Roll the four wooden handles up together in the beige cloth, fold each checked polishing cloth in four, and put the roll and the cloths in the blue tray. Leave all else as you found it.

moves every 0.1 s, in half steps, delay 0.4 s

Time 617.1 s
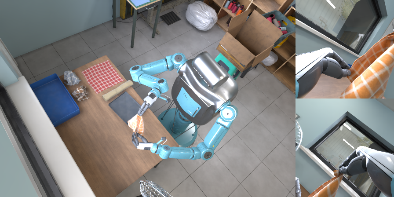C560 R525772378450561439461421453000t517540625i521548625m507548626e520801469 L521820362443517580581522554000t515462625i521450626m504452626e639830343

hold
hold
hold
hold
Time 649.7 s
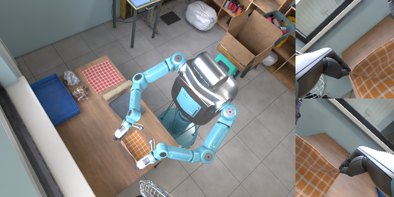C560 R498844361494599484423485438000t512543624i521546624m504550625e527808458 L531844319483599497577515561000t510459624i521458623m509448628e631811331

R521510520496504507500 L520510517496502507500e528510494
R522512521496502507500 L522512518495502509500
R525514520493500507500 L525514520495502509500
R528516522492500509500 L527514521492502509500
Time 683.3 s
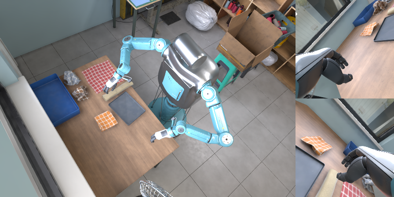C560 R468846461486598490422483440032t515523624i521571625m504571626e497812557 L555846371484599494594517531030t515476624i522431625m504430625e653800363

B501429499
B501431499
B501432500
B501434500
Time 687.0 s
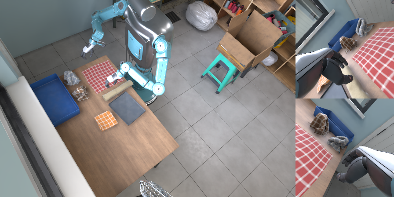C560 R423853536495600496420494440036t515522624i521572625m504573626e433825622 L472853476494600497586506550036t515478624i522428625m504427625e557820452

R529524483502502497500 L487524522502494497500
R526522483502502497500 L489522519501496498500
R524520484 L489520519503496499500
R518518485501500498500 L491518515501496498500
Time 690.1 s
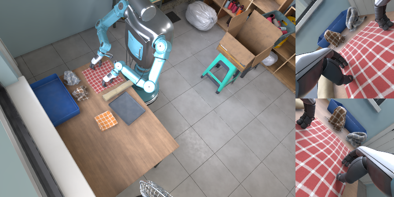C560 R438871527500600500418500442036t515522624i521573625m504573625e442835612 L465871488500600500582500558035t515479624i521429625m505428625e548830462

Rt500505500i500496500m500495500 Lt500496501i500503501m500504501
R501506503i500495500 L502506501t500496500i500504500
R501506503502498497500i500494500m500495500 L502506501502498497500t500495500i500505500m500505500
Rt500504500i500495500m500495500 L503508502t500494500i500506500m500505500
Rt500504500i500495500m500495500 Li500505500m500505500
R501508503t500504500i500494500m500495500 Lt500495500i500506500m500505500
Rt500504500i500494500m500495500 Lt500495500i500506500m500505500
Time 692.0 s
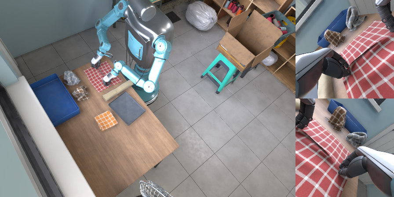C560 R437871527501600500419501442000t516537625i521550626m504551626e441835612 L465871488501600501581499558003t515461625i521439625m504448626e547830463

Lt502473487i499514494m501510495
Rt505526488 L501506498m501510495
hold
hold
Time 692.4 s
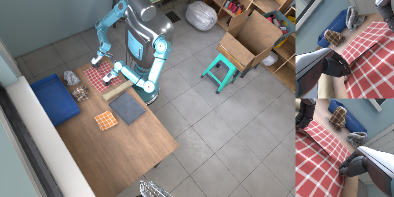C560 R438871527501600501419501442000t513542624i522546624m505547625e441835612 L465871488501600501581499558000t516458625i521443624m504449626e547830463

R500498500499500502500 L501498498
R500490500 L501490498499500502500
R500482500498500503500 L500482500498502503500
R500476500 L500478500496500502500
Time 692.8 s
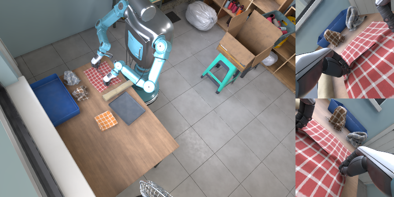C560 R438871527501600501419501442000t514543624i522546624m506548625e441835612 L465871488501600501581499558000t517456624i520443624m504450625e547830463

R501472498498500503500 L500474500496500502500
R501472498498500503500 L500470500498500503500
R501470498498500503500 L501470498498500503500m500501499
R500470500498500503500t502505499i498501500m498501500 L500470500498500503500
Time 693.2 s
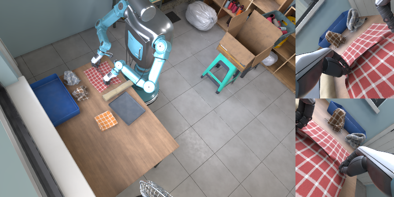C560 R438868527499600499419499442000t514543624i522546624m506547625e441834612 L466868488499600499581501558000t516454623i520441624m504457622e547830462

R500472500498500503500 L500472500498500503500
R500476500498500503500t501504499m499501500 L499476502
R501480498498500503500t502510497i499494498m500498499 L500480500497500501500
R500484500t502506498i500495498m500499499 L500482500496500502500
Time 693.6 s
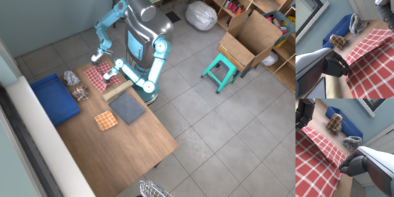C560 R438861527496600498419496442000t514543624i522548625m505548625e440833611 L466862488497600498581504558000t516454623i520441624m504457621e546828461

R500490500t501501499i501499499m500501500 L500490500
Rt501500499 L500498500500500500500
Rt501501499i500502500
hold
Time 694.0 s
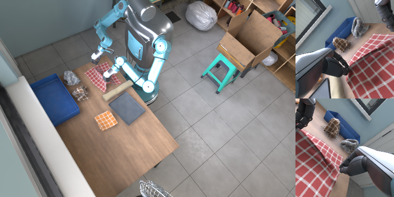C560 R438857527494600496419493442000t514543624i521550626m504549625e439833610 L465857488495600496581507558000t516454623i520441624m504457621e545828461

Rt501504499i500502500m500499500
hold
hold
Rt502503499
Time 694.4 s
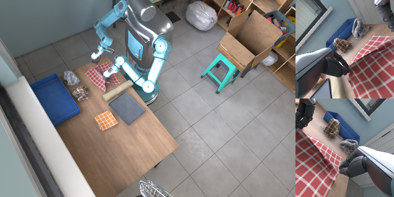C560 R438856527494600496419493442000t513540624i521548625m504550625e439833609 L465856488495600496581507558000t516454623i520440624m504456621e545828461

hold
hold
Rt501503499i501502500
hold
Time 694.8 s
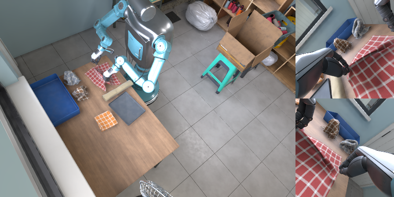C560 R438856527494600496419493442000t513540624i521548625m504550625e439833609 L465856488495600496581507558000t516454623i520440624m504456621e545828461

hold
hold
hold
hold
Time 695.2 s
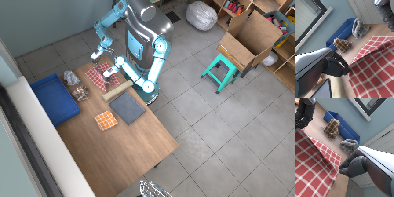C560 R438856527494600496419493442000t513540624i522548625m504550625e439833609 L465857488495600496581507558000t516453623i520440624m504456621e545828461

hold
hold
hold
hold
hold
hold
Ri500503501
hold
hold
Rt501503499i501502500
hold
hold
Ri500502500
Ri500502500
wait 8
Ri501503500
hold
hold
hold
hold
hold
hold
hold
R500504500t501502499i501504501
R499510497t501496500i501509502m500506500
R499514497501500498500t501487500i502518502m500511500
R499514497502500497500t500482500i501521502m500520501
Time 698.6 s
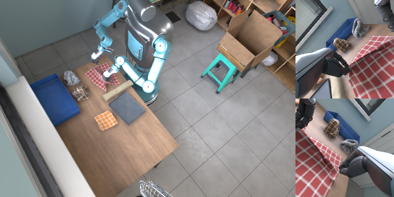C560 R438856527494600496419493442000t513540624i522548625m504550625e439833609 L465857488495600496581507558000t516453623i520440624m504457621e545828461

R499516497502500497500t500485500i500518500m500514500
R499518497502500497500t500492500i499510499m500509500
R499520497502500497500t501498500e498498503
R499520497502500497500i499500499m500502500
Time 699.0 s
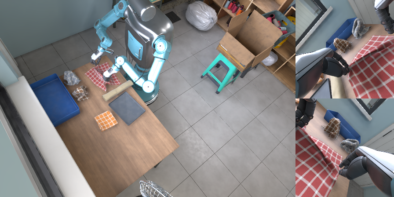C560 R438859526495600497419495442017t514529624i523562627m504561626e440833610 L465857488495600496581507558000t516453623i520440624m504457621e545828461

R499520497
R501520498501500498500
R501520498i499500500
R499518497501500498500t501501501i499499500
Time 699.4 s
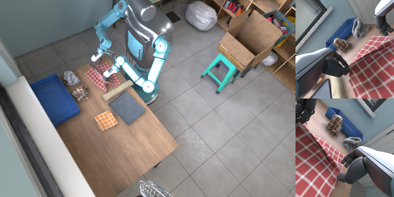C560 R437863526498600499419498442034t514522624i522572626m504570626e440833610 L465856488495600496581507558000t516453623i520440624m504457621e545827461

R499516497
R501514498
R500514500t500501500
R500512500501500498500
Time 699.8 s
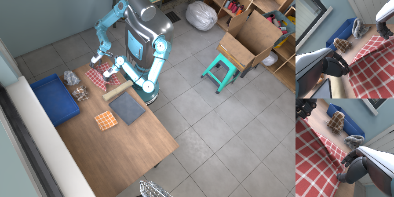C560 R438867525499600500419499442033t514522624i521571626m504570625e441834610 L465857488495600496581507558000t516453623i520440624m504457621e545827461

hold
hold
R500500500
hold
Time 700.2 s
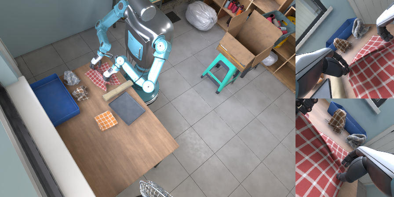C560 R438870525500600500419500442032t515523625i521570626m504570625e442835610 L465857488495600496581507558000t516453623i520440624m504457621e545827461

hold
R500502500
R500506500
R500510500498498499500
R500510500
R500512500
R500510500i500501500
hold
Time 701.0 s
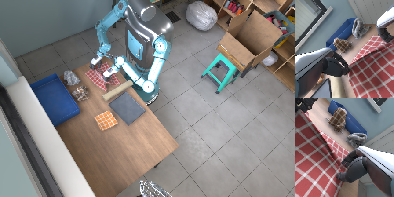C560 R438871525500600500419500442032t515523625i521570626m504570625e442835611 L465857488495600496581507558000t516453623i520440624m504457621e545827461

R499506502
hold
Rt501500499
Ri501501499
hold
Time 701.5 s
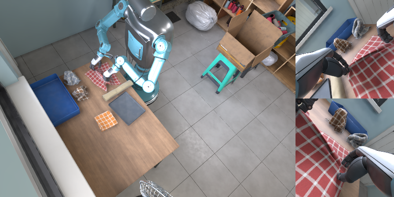C560 R438871525501600499419500441032t515523624i521570626m504570625e442835611 L465857488495600496581507558000t516453623i520440624m504457621e545827461

Ri500502500
Rt500501500i500499500
Rt501506500i499496500m500499500
Rt501510499i499493499m500497500
Rt501510498i500493499m500496499
Rt500506499m500497500
Rt500501500i500499500
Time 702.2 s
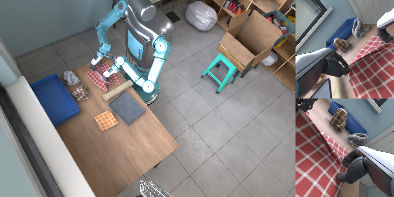C560 R437871525500600499419500441031t515524624i521570625m504570625e442835611 L465857488495600496581507558000t516453623i520440624m504457621e545827461

Rt499497501i500501501
hold
Rt499497501
Rm500499501
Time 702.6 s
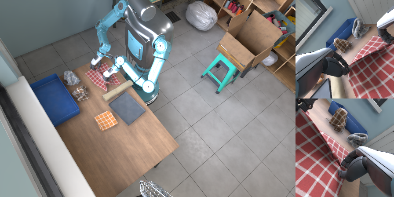C560 R437872525500600499419500441018t516532623i521564624m504566624e442835611 L465856488495600496581507558000t516453623i520440624m504457621e545827461

Rt500500501i500500501
R502506501t500505499i500497499m500497500
Rt500507499i500496499m500497500
Ri500495499m500496500
Rt501505499
R499506502m500498500
R499508502t500504499i500498500m500498500
Ri500498499
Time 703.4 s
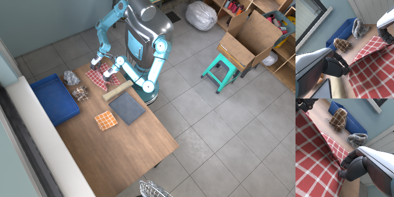C560 R438872525500600499419500441012t515534623i521561624m504563624e442835611 L465857488495600496581507558000t516453623i520440624m504457621e545827461

R501506503i500498499
Rm500499500
Ri500498500
hold
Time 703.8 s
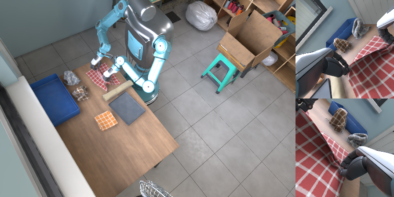C560 R437872525500600499419500441006t516538622i521558624m504559624e442835611 L465856488495600496581507558000t516453623i520440624m504457621e545827461

R501508503
Rt500503499m500499500
hold
hold
R501506503
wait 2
R499508502
Ri500498500
hold
R501506503
Rm500499501
hold
Ri500498499
Rt501503500m500499500
hold
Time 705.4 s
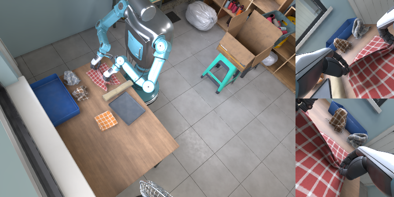C560 R438872525500600499419500441002t515539622i521556624m504557624e442835611 L465857488495600496581507558000t516453623i520440624m504457621e545827461

Rt501506499i499496499m500498500
Rt501513495i499491497m500496499
Rt502517493i499489496m500494498
Ri499489496
Rt502512495m500496498
Ri500490496
Rt503512495m501497499
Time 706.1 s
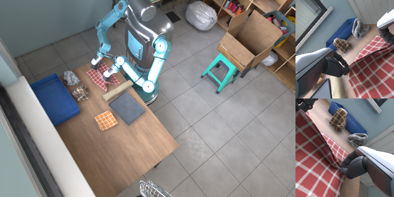C560 R438872525500600499419500441000t516545621i521552623m504554623e442835611 L465857488495600496581507558000t516453623i520440624m504457621e545827461

R499508502
Rt503513495i499489496
Rm500497499
Ri498489495
Ri498488495
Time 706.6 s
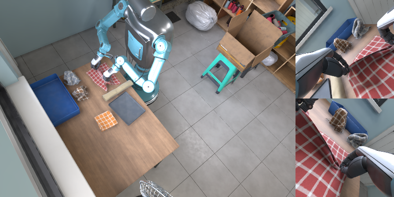C560 R438872525500600499419500441000t515546621i522553624m505551622e442835611 L465856488495600496581507558000t516453623i520440624m504457621e545827461

Rt503514494m500497499
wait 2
Rm500497499
hold
R499508502
R499502502m500497499
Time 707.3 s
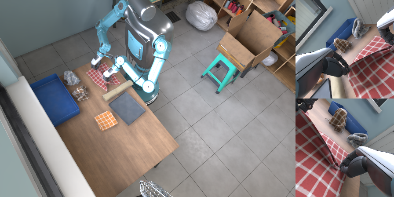C560 R438872525500600499419500441000t515546622i522552624m505550623e442835611 L465856488495600496581507558000t516453623i520440624m504457621e545827461

R499496502i498488495
R500488500502500501500t503515494
R500482500m500497499
R500482500i499487494m500496498
R500488500i499486494
R500494500t503513494
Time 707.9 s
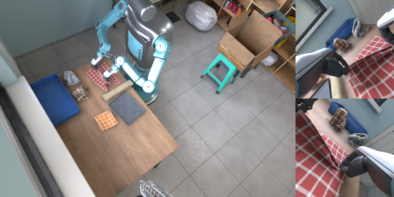C560 R437871525501600500419500441000t514547621i521552624m504549623e442835611 L465857488495600496581507558000t516453623i520440624m504457621e545827461

hold
hold
hold
hold
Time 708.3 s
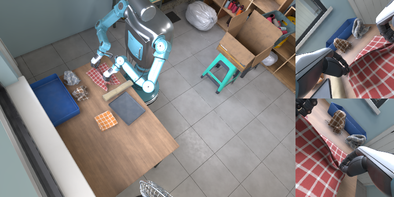C560 R438868525500600500419500441000t514549621i523552625m504550623e441834610 L465856488495600496581507558000t516453623i520440624m504457621e545827461

R500492500
R500484500499500502500
R500478500496500502500
R500476500496500502500
R500478500
R500482500499500502500t502507497i497491496m501498499
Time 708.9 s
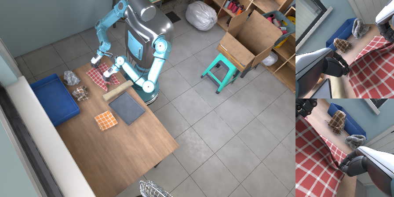C560 R438866525500600500419500441000t514549621i523551625m504550623e441834610 L465857488495600496581507558000t516453623i520440624m504457621e545827461

R498490499t501499500i498497499m500501501
R500496500t500494501i499500500m500502501
Rm500502501
Rt500496501m500502501
